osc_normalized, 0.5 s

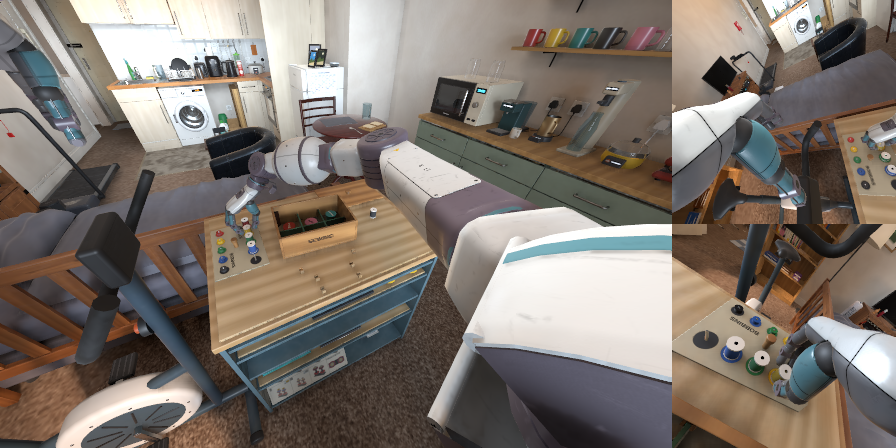R 881 -307 51, 1 0 -100, 38 93 0, 29, tips 22 34 153, 34 83 155, 9 84 154. L 831 -41 491, 0 0 -100, -100 0 0, 119, tips 22 14 152, 30 -130 154, 6 -130 154. Camera 180 -62 620, 52 -56 -64, -73 -68 0

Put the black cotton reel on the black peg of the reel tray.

[-0.003, -0.005, 0.202, 0.000, 0.000, 0.000, 0.49, 0.000, 0.000, 0.000, -0.006, -0.001, 0.000, 0.000, -0.007, 0.000, 0.000, 0.000, 0.000, 0.000, 0.000, 0.000, -1.00, 0.000, 0.000, 0.000, 0.000, 0.000, 0.000, 0.000, 0.000, 0.000]
